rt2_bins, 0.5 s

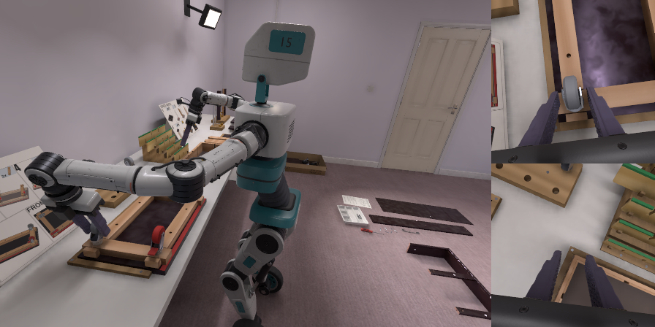R 485 -57 169, 31 15 -94, 43 -90 0, 40. L 401 564 84, 7 -36 -93, -98 -18 0, 46. Base. Camera -173 984 569, 26 -88 -39, -95 -31 6

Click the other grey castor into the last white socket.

0 128 128 128 128 128 128 176 128 128 170 128 128 128 164 128 128 128
